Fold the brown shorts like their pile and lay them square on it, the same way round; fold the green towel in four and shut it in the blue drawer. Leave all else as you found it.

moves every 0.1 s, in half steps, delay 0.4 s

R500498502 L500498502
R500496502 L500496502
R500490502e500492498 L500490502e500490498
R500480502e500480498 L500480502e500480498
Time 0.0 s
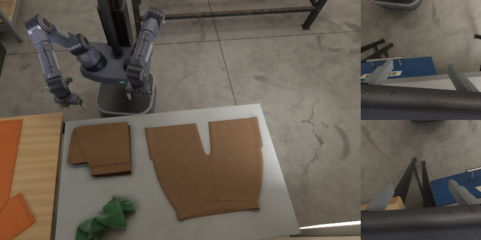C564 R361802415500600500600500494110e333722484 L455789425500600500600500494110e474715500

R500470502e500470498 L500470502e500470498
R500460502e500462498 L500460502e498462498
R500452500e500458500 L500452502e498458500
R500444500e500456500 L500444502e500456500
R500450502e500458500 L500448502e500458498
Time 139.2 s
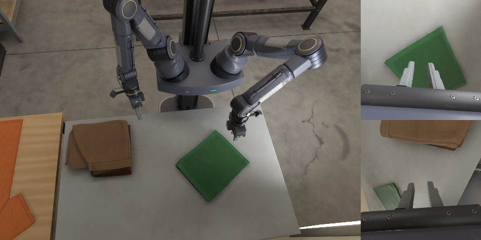C564 R457766386517586452469551580025e454639427 L573762358510598485508484402026e625666404

R440512551493512496500 L498492470504526501500
R445512549495512496503 L500494471504526501505
R447520547494510498500 L498496470506526502500
R450530544492508500505 L498494470506524502505
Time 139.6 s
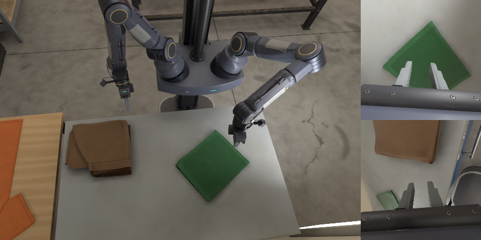C564 R443768399514583447477555580025e449641426 L573760351508599488490489401039e625669402

R450548544492508500500 L498494470504526501500
R453562541492506500503 L498494470504526501504
R456574539492506498500 L499496473504524501500
R461582535492506498500 L499494473504524501505
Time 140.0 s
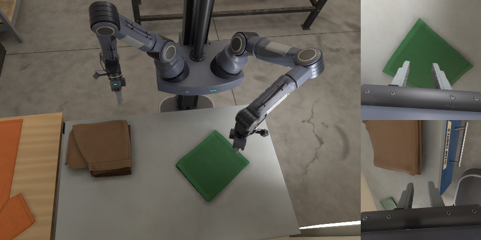C564 R431772409512580441484560579030e439649420 L573759345505599490472492404049e626674399

R470584527492506500500 L499496473504524501500
R478586519492506500500 L498496470504526501505
R488584511494504500500 L500496471506526502500
R496582505496502501503 L500496471506524502505
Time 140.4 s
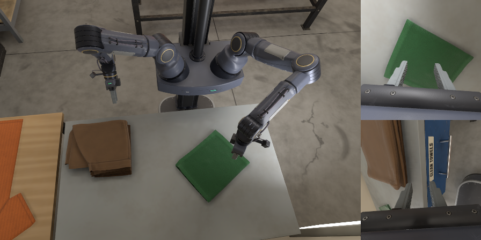C564 R421786417510576436489565576033e421670416 L572758338503600493455495411058e625678395

R500582500496502501500 L500498471504524501500
R499582496 L499498473504524501500e483526481
R499570496498500499500 L500498479504520501500e486524484
R501550496498500499500 L500500485502516501500
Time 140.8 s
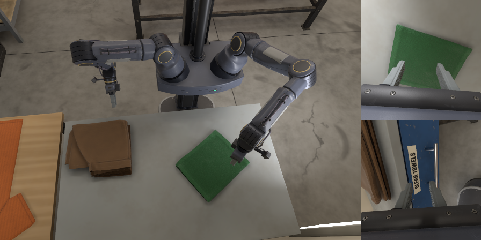C564 R417804420509573432491569572033e409692420 L572758332501600497439498421068e622682392

R501524498
R502506501 L502498499500502500503
hold
R501498502
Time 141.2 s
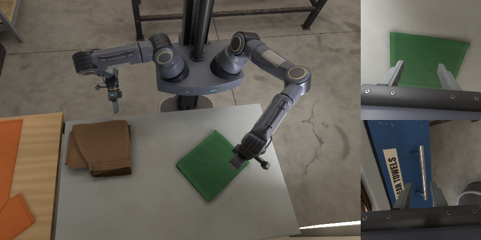C564 R417820419509571430492571570036e405710421 L571758326500600500427500431068e619687388

hold
hold
hold
hold
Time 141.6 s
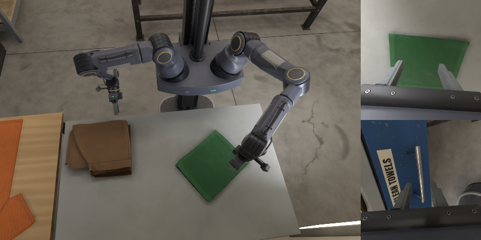C564 R417822419508571430492571570036e405713422 L571758325500600500426500433071e618688387

L503498503
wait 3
R501502498 L502498501
R502508492
R504514487
R505518483
R504518480
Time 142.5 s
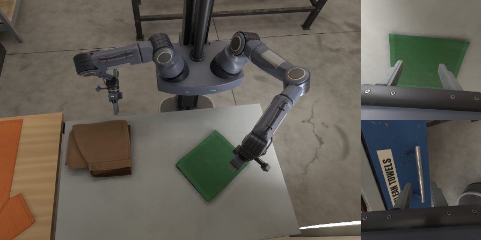C564 R417822419508571430492571570036e405713422 L571757325500600500426500433071e618687387

R504518480
R504518480
R504518480499500502497
R504518480
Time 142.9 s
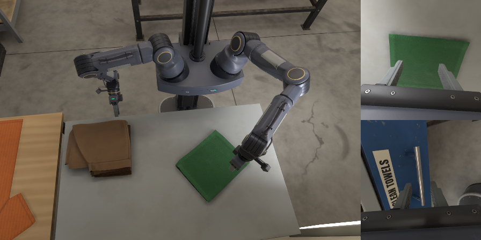C564 R417825416509571430492571570036e405715421 L571757325500600500426500433071e618688387

R505520483
R504516487
R503510490
R502504494
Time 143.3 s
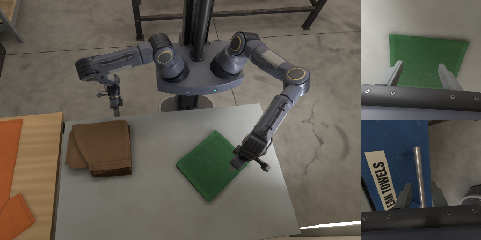C564 R418829411508571430492571570036e406718418 L571757325500600500426500433071e618688387

hold
hold
hold
hold
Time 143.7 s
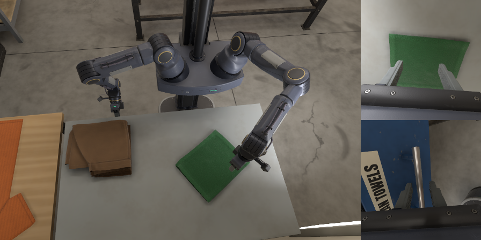C564 R418833408508571430492571570033e407721417 L571757325500600500426500433071e618688387

hold
R501498502500500500466
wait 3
R500498500
hold
hold
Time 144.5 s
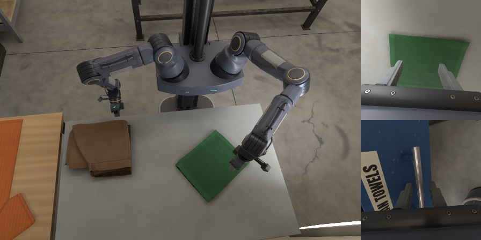C564 R418833408508571430492571570029e407721417 L571757325500600500426500433071e618688387

hold
R500500506
R499500512
R498500522
R498500530
R496500534
R497500539
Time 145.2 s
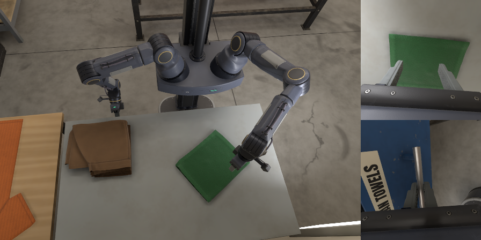C564 R418833408508571430491571570011e407721417 L572757325500600500426500433071e618688387

R497500539
R497500539
R496500534
R497500532
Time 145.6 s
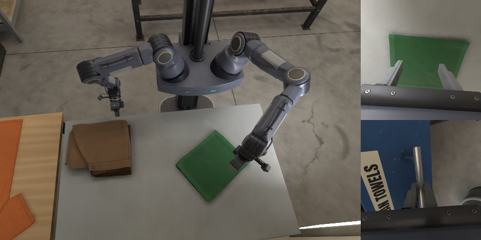C564 R418833411508570429491571569011e406722419 L572757325500600500426500433071e618687387

R498500530
R498500530
R499500527
R500500523
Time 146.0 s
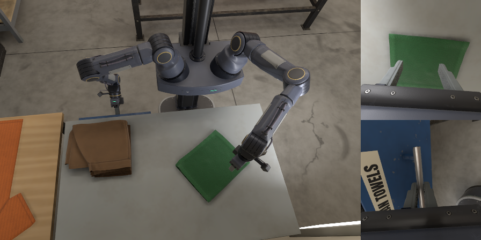C564 R417833417508570429491571570011e405723422 L571757325500600500426500433071e618687387

hold
hold
hold
R499500518
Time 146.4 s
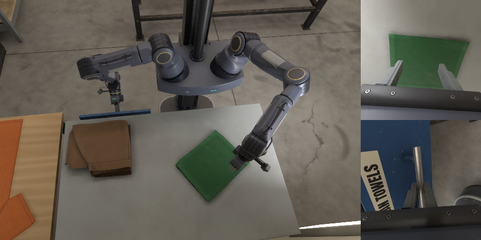C564 R416833421508570429491571570011e404724425 L571757325500600500426500433071e618687387

R498500530
R497500547
R494500557
R495500563
R495500563
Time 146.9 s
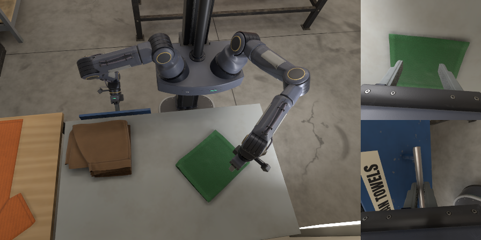C564 R416833422508570429491571570011e404724426 L572757325500600500426500433071e618688387

R495500561e497518532
R494500565e498516530
R495500563
R495500563
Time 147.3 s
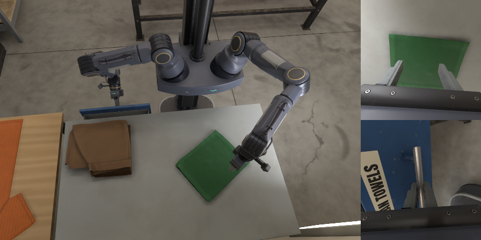C564 R415833432508570429491571570011e403726432 L571757325500600500426500433071e618687387

R495500561
R495500563
R495500563
R495500563
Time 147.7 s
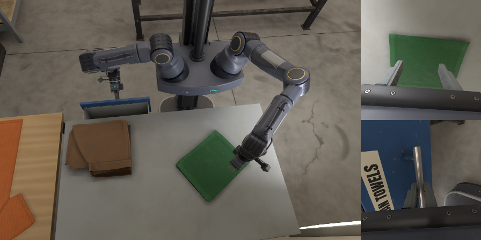C564 R414833443508570429491571570011e402729439 L571757325500600500426500433071e618688387

R498500551
R499500539
R502500523
hold
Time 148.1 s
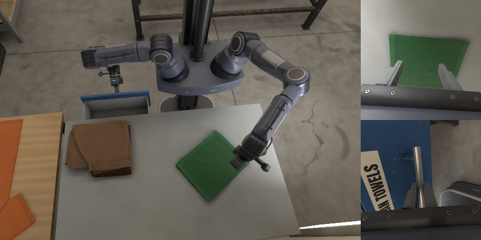C564 R412833455508570429491571570011e402732447 L572757325500600500426500433071e618688387

hold
hold
E492502
E470507
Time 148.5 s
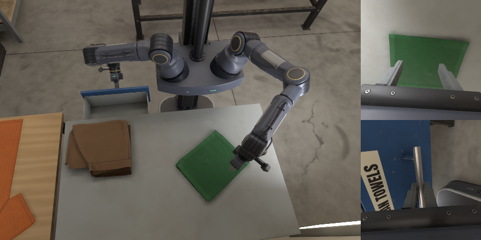C564 R411833462508570429491571570011e402733452 L571757325500600500426500433071e618688387

E438514
E403521
E377527
E364530
E366530
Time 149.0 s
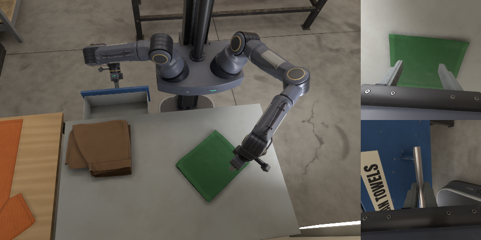C564 R411833462508570429491571570011e402733452 L571757325500600500426500433071e618688387

E382527
R503500507 E411520
hold
hold
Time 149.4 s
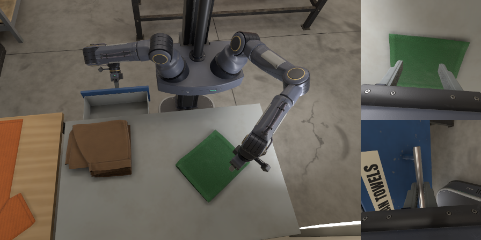C564 R411833462508570429491571570011e402733452 L571757325500600500426500433071e618688387

hold
hold
hold
hold
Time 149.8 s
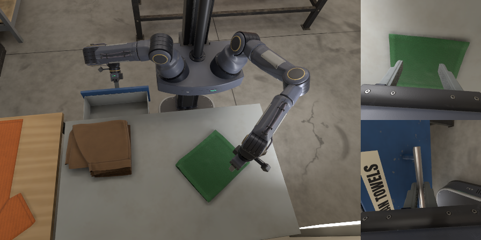C564 R411833462508570429491571570011e402733452 L572757325500600500426500433071e618688387

hold
R502500519
R501500530
R499500537
R499500534
R500500526
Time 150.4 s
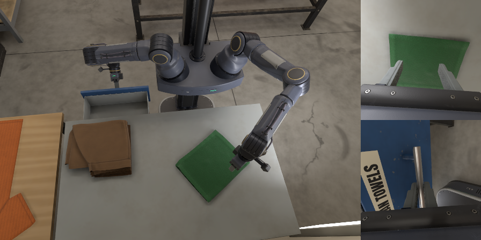C564 R411833462508570429491571570011e402733452 L571757325500600500426500433071e618688387

hold
hold
hold
R501500517
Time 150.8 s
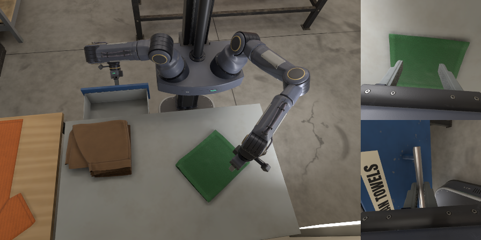C564 R410833467508570429491571570011e403734456 L572757325500600500426500433071e618688387

R501500527
R500500536
R501500533
R500500523
hold
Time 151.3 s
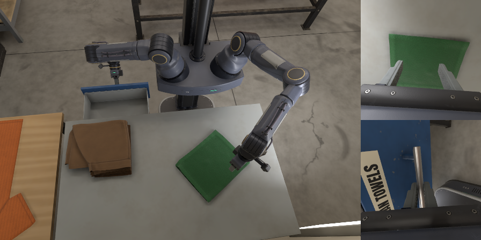C564 R410833469508570429491571570011e403735457 L572757325500600500426500433071e618688387

hold
hold
R501500517
R501500527
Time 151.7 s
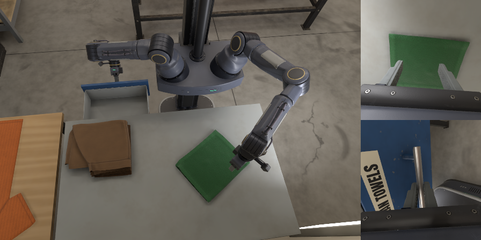C564 R410833473508570429491571570011e404736460 L571757325500600500426500433071e618688387

R500500536
R501500533
R501500524
hold
hold
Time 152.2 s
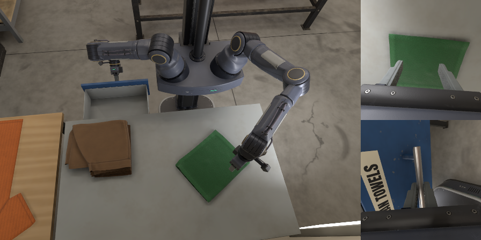C564 R409833475508570429491571570011e404736462 L572757325500600500426500433071e618688387

hold
R502500516
R501500527
R500500536
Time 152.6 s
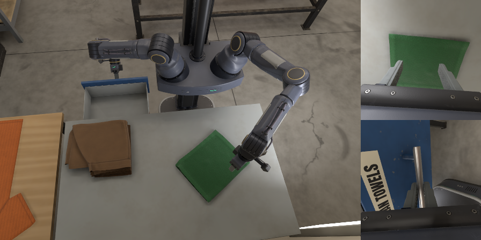C564 R409833479508570429491571570011e405737465 L571757325500600500426500433071e618688387

R501500533
R501500524
hold
hold
hold
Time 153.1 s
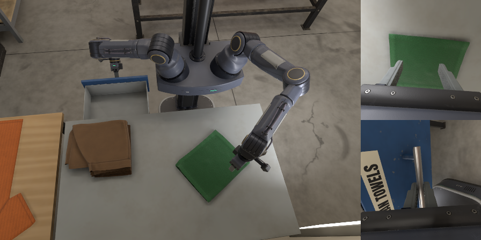C564 R409833482508570429491571570011e406738467 L571757325500600500426500433071e618688387

R502500516
R501500524
R501500533
R501500530
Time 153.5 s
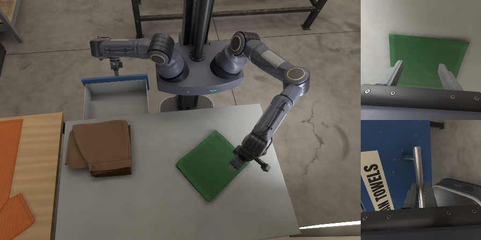C564 R408833484508570429491571570011e406738469 L571757325500600500426500433071e618688387

R502500522
hold
hold
hold
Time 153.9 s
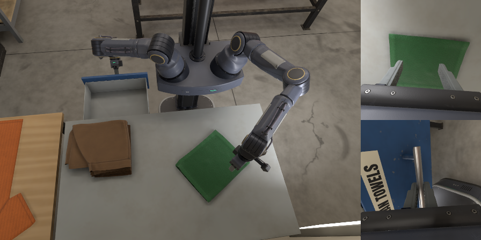C564 R408833488508570429491571570011e407739472 L571757325500600500426500433071e618688387

R502500516
R503500526
R501500533
R501500530
R502500522
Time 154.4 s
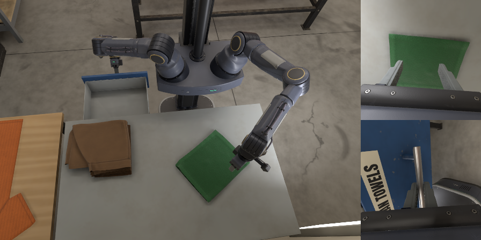C564 R408833489508570429491571570011e408739473 L571757325500600500426500433071e618688387

hold
hold
hold
R505500506502500499510
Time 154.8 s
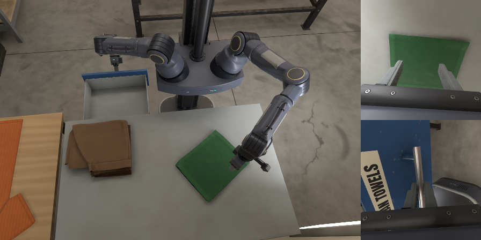C564 R407833494508570429491571570011e409740476 L571757325500600500426500433071e618688387

R505500506502500499506
hold
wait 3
R500500500500500500518
hold
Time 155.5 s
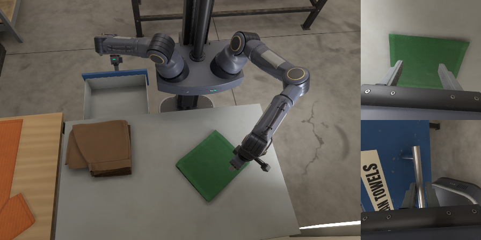C564 R407833495509571430491571570021e410741477 L571757325500600500426500433071e618688387

hold
hold
hold
hold
hold
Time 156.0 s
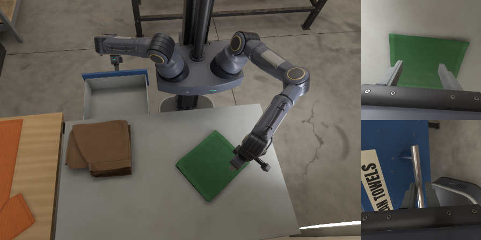C564 R407833495509571430492571570018e410741477 L571757325500600500426500433071e618688387

hold
R499486518
R498472540
R495452555
R495440555
R495428535501500502500
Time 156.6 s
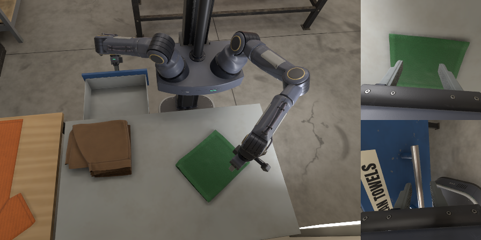C564 R407833495509571430492571570035e410741477 L571757325500600500426500433071e618688387

R495424509503500500500
R494416489506500501500
R495412481506500501500
R496408473506500501500
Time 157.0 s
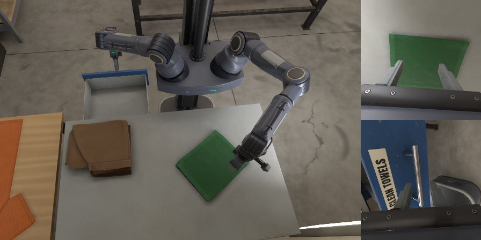C564 R406824504509571430492571570035e411737483 L571757325500600500426500433071e618688387

R497408467506500501500
R497412464506500501500
R497420464507500499505
R497426464510500500500e494438431
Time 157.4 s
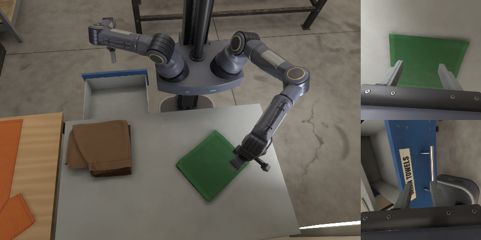C564 R405807503508573433491568573035e406723477 L571757325500600500426500433071e618688387

R496428460511498501510
R498434458514498502500
R495432455514500502513
R496436450514500502500
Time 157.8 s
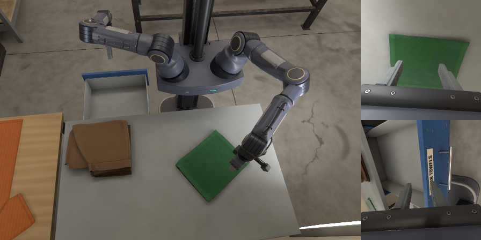C564 R404789496507577437491564577035e402707465 L571757325500600500426500433071e618688387

R496438447514500502505
R495438443514500502500
R494438438514500502504e546434413
R495442433516500500500
